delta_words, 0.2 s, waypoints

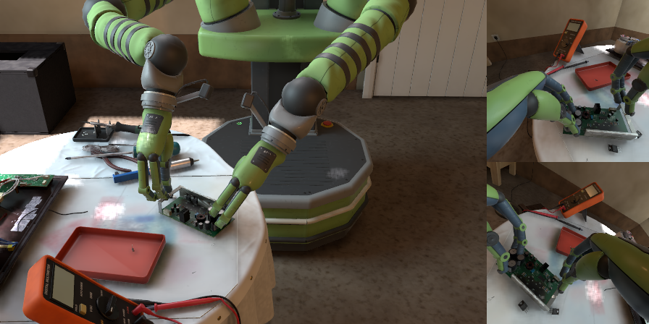R -160 549 801, 4 100 3, -33 4 -94, 11, tips 15 28 146, 23 54 144, 6 54 144. L -48 567 763, -48 87 14, 27 0 96, 28, tips 15 -19 147, 24 -58 144, 7 -65 142. Camera 604, -1 52 85, 100 2 0

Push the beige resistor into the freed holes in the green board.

R up 21 open 1t500500499i500500500m500500500 L down 6 away 1 tipaway 0 close 15t501473499i495521491m500505498
